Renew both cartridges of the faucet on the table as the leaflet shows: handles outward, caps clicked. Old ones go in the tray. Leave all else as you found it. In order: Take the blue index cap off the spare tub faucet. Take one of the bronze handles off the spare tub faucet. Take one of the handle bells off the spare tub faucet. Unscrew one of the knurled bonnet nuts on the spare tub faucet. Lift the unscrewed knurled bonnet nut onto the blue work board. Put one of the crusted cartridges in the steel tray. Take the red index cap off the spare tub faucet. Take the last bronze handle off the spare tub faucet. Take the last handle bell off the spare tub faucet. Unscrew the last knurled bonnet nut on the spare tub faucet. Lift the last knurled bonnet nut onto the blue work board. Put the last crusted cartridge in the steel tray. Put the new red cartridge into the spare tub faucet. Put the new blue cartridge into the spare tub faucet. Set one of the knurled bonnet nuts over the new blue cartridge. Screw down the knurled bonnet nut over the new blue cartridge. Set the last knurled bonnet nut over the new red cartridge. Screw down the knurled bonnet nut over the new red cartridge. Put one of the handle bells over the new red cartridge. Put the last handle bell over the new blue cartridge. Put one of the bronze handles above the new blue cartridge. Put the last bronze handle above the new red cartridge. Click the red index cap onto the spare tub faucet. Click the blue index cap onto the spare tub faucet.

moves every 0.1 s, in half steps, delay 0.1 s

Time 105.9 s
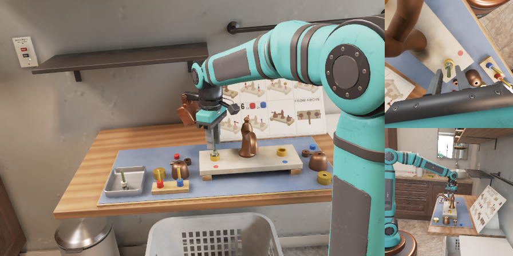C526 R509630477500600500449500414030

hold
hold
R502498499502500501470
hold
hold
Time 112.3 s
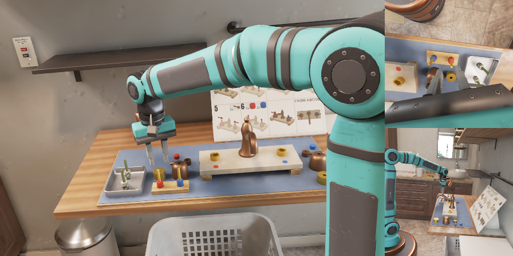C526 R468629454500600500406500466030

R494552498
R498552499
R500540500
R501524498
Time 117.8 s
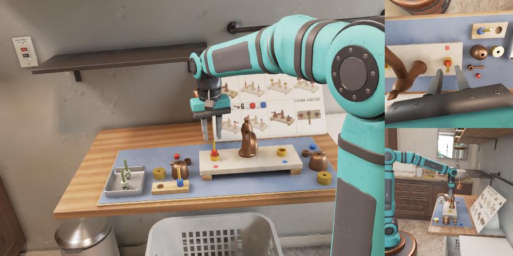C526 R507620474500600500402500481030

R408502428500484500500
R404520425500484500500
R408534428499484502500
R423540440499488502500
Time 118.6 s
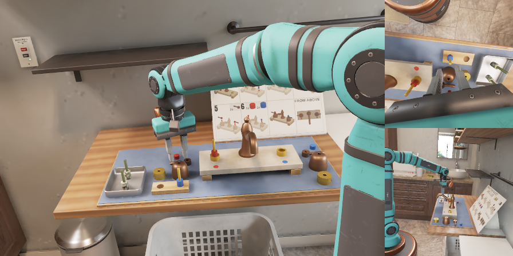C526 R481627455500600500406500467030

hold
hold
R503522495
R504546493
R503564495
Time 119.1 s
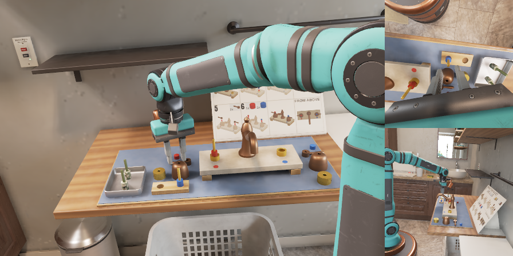C526 R481629455500600500406500467030

R503562497
R502542499
hold
hold
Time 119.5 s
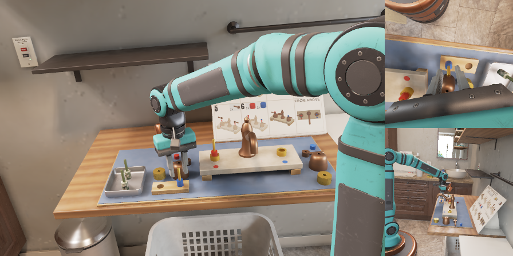C526 R481639454500600500406500467030

hold
R501498498500500500470
hold
hold
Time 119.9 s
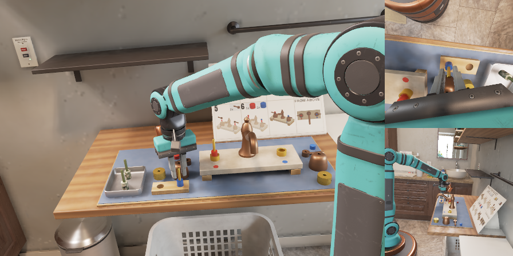C526 R481639454500600500406500467007

R502498499
R502494499
R502476499
R504450499
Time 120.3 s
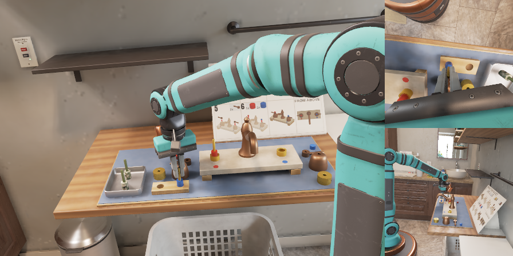C526 R481639454500600500406500467007

R512412501500506500500
R522384504500510500500
R543370509500514500500
R562372515500516500500
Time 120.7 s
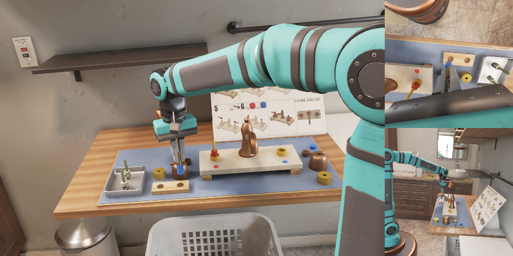C526 R485621455500600500404500471007

R586384521500518500500
R601396525500518500500
R615414529501520498500
R624428531501520498500
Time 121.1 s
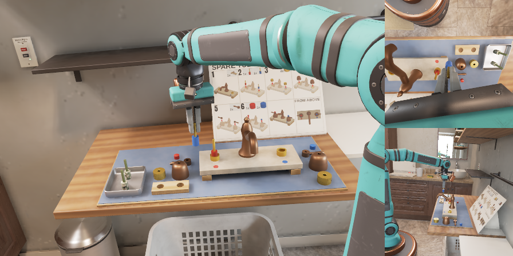C526 R501602460499600500402499482007

R634446534501520498500
R640458535501520498500
R643476536501520498500
R643494536501520498500
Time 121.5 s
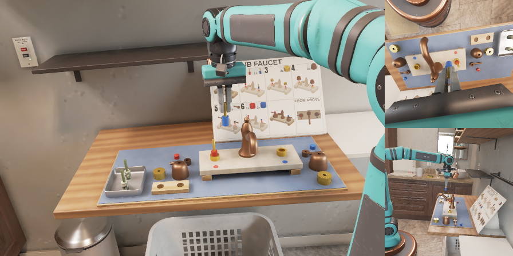C526 R524594466499600500400499495007

R642516536501520498500
R638536535501520498500
R628560532501520496500
R615582529501518496500
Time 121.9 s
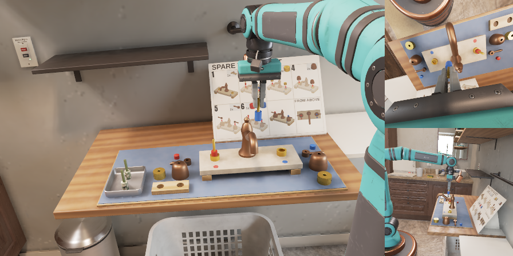C526 R548599473499600500400499507007

R589602522501516498500
R564612515501514498500
R537602508501512498500
R520580503501508498500
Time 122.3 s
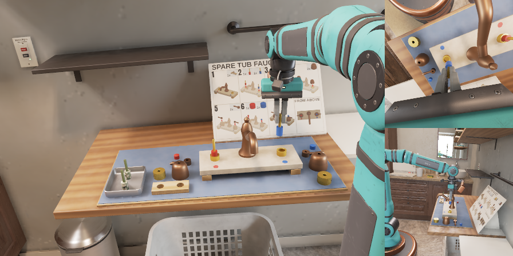C526 R561617476499600500401500516007

R506546500
hold
hold
hold
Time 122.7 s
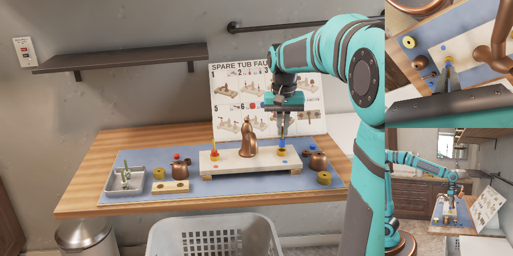C526 R562623476500600500402500518007

R501498498
R501500498
R501506498
R499514498
R499518498
R501518498
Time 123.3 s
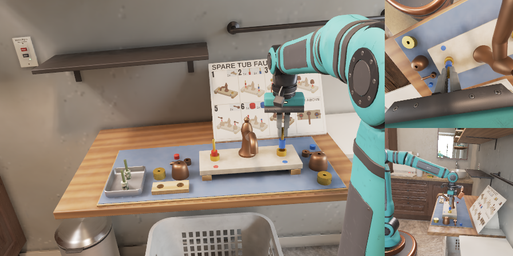C526 R562625476500600500402500518007

R501518498
R501518498
R501516498
R501512498
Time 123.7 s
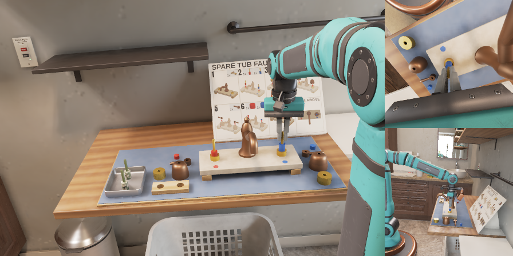C526 R562629476500600500402500518007

R501506498
hold
hold
R499500498500500500540
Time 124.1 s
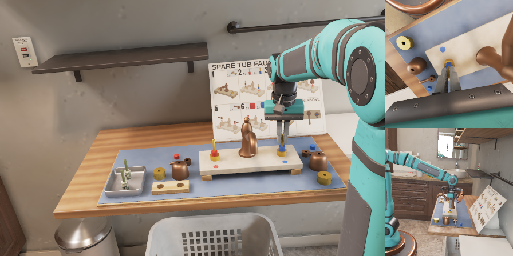C526 R562630476500600500402500518007

R499500498500500500540
R501500498500500500529
R501498498
hold
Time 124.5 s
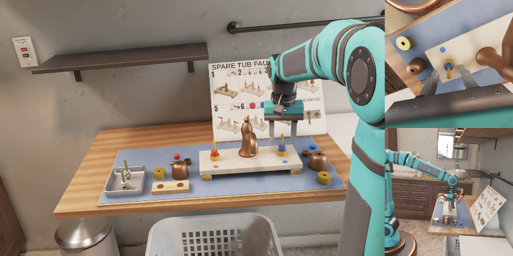C526 R562630476500600500402500518050

hold
R501486498
R501466498
R503448495
R510440486500498500500
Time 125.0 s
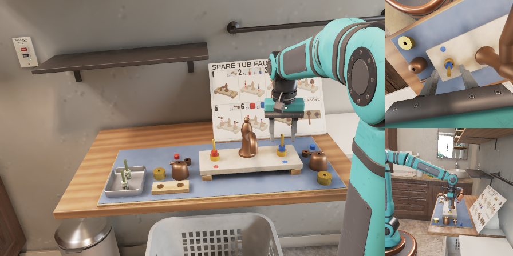C526 R562626476500600500402500518050

R527454468500494500500
R550482445500490500500
R570518424500488500500
R581546414500486500500
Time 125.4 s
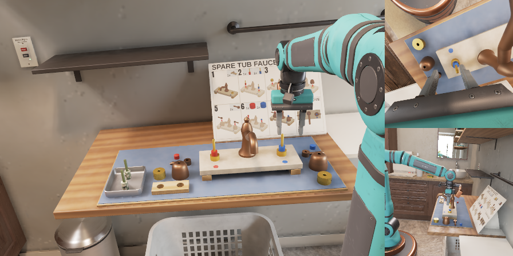C526 R569622468499600500401499513050

R582564412501484498500
R578574417501484498500
R564572430501486498500
R546562450500490500500
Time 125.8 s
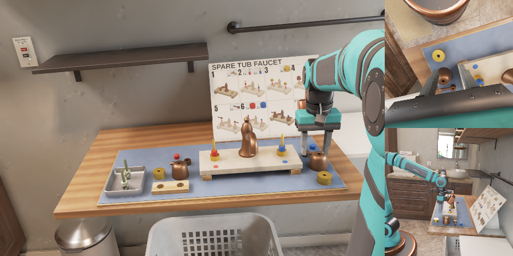C526 R583634454499600500400499504050

R527542470
R512522485501496498500
R504506493501498498500
hold
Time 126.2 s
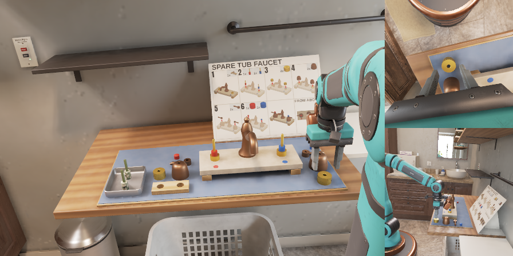C526 R587640450500600500400500501050

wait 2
R500518500
R500538500
R501552498
R499550498
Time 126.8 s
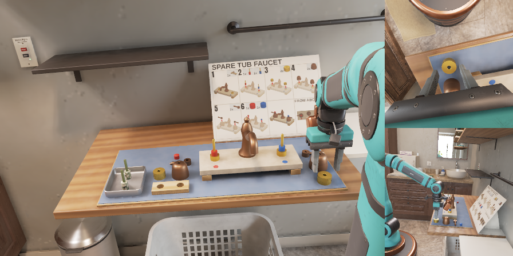C526 R587644450500600500400500501050

R499532498
hold
hold
hold
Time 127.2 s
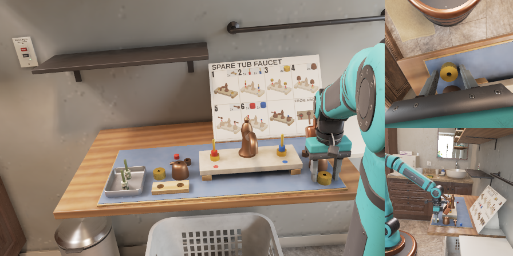C526 R587649450500600500400500501050

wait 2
R501498498500500500460
R501498498500500500460
R501498498500500500460
hold
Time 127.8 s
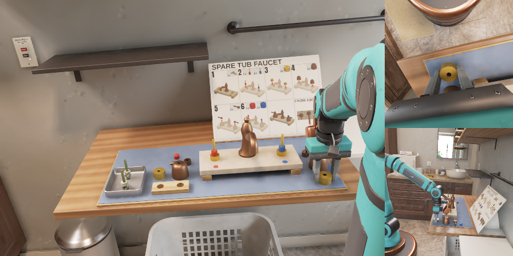C526 R587649450500600500400500501037

R498486499500498500500
R498462501500494500500
R486430513500482500500
R469400531500470500500
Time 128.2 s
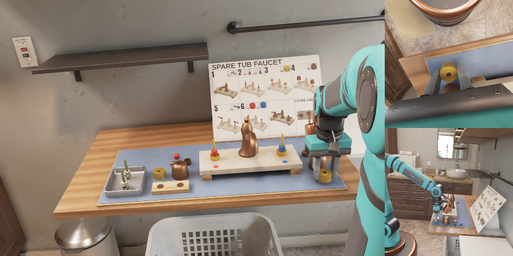C526 R586644451500600500400500497037

R448388554500458500500
R431390573500450500500
R417406585500448500500
R411422592500450500500
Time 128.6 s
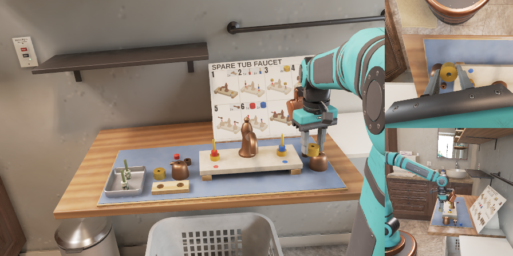C526 R575626462501600500405501469037

R417446585499458502500
R434472569499468502500
R457492544499480502500
R478500521
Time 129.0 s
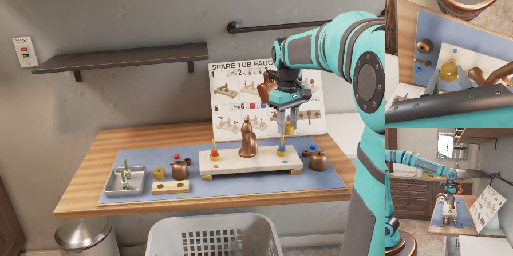C526 R563619475501600500414500450037

hold
hold
hold
hold
R501510498
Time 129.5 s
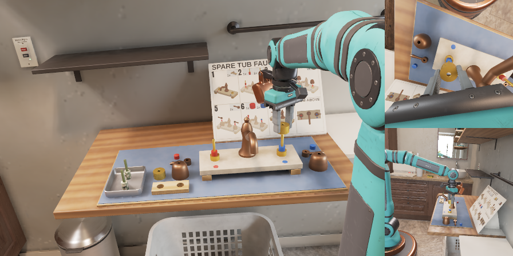C526 R562619476500600500414500448037

R499522498
R499530498
R498532499
R501528498
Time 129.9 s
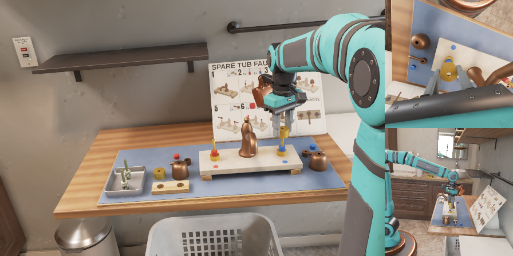C526 R562624476500600500414500449037

R501524498
R501526498
R501534498
R501542498
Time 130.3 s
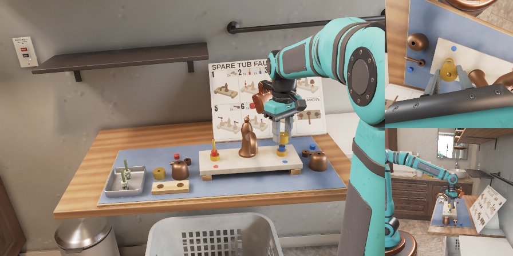C526 R562630476500600500414500449037

R501544498
R499532498
R499520498502502501500
R501506498502516501500
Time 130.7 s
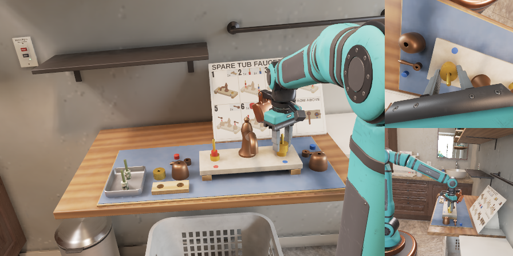C526 R562636476500600500414500449037

R500504500500536500500
R501504498500572500500
R501504498500602500500
R501504498500622500500
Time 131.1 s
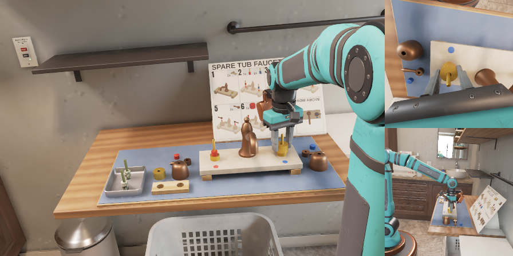C526 R562636476500600500402500482037

R501504498500630500500
R501504498500632500500
R501504498500632500500
R500504500500632500500
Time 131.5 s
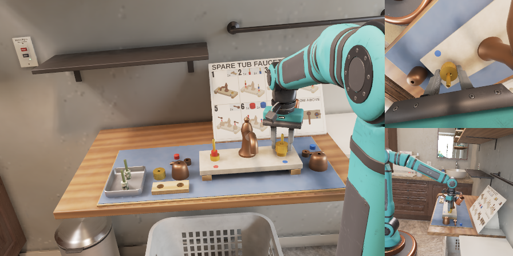C526 R562636476500600500418500558037

R500504500500632500500
R500504500500632500500
R500504500500632500500
R500504500500632500500
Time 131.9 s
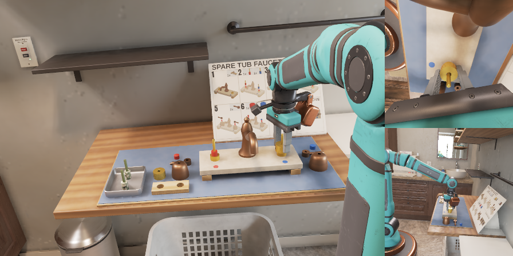C526 R562636476500600500484500599037

R500504500500632500500
R500502500500632500500
R500502500500632500500
R500502500500632500500
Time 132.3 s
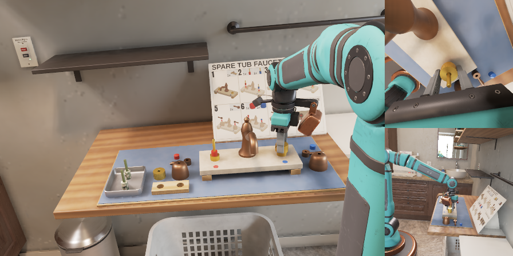C526 R562636476500600500560500580037

R500502500500626500500
R500502500500588500500
R500502500500546500500
hold
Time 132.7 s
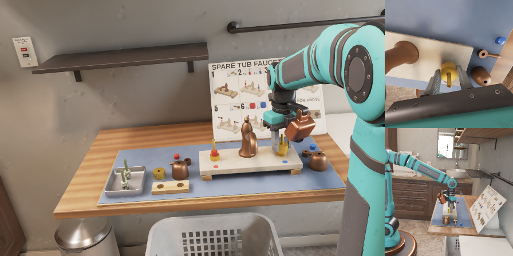C526 R562636476500600500594500534037

hold
hold
R500502500500486500511
R500500500500464500500
R500498500500428500500
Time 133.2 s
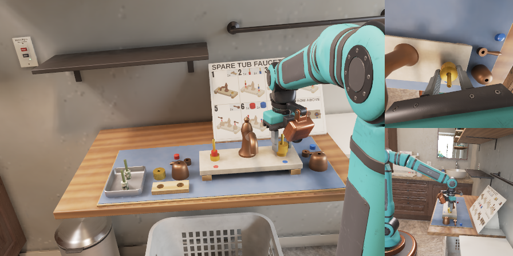C526 R562636476500600500593500537048

R501494498500398500500
R501496498500378500500
R501498498500372500500
R499498498500370500500
